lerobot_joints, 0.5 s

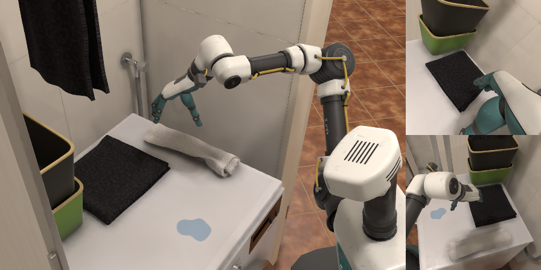R joints 34 132 110 118 -65 43, 453 -437 239, -1 13 -99, 92 -39 -6, 96, tips 15 -12 123, 21 106 124, 4 106 125, -13 107 122, -28 104 102. Torso joints 136. Camera 585 530 1029, -16 -74 -65, -98 19 1
{"j1.pos": 33.9, "j2.pos": 131.7, "j3.pos": 109.6, "j4.pos": 117.6, "j5.pos": -64.7, "j6.pos": 43.1, "grip.pos": 100, "thumb_x.pos": 14.9, "thumb_y.pos": -12.0, "thumb_z.pos": 123.1, "index_x.pos": 21.1, "index_y.pos": 105.7, "index_z.pos": 124.2, "middle_x.pos": 3.9, "middle_y.pos": 106.3, "middle_z.pos": 125.3, "ring_x.pos": -12.6, "ring_y.pos": 106.7, "ring_z.pos": 121.6, "little_x.pos": -28.1, "little_y.pos": 104.4, "little_z.pos": 102.2, "t1.pos": 136.5}

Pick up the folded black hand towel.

{"j1.pos": 11.6, "j2.pos": 136.3, "j3.pos": 102.8, "j4.pos": 109.2, "j5.pos": -49.1, "j6.pos": 52.6, "grip.pos": 100, "thumb_x.pos": 14.9, "thumb_y.pos": -12.0, "thumb_z.pos": 123.1, "index_x.pos": 21.1, "index_y.pos": 105.6, "index_z.pos": 124.3, "middle_x.pos": 3.9, "middle_y.pos": 106.3, "middle_z.pos": 125.3, "ring_x.pos": -12.6, "ring_y.pos": 106.7, "ring_z.pos": 121.6, "little_x.pos": -28.1, "little_y.pos": 104.4, "little_z.pos": 102.2, "t1.pos": 136.4}
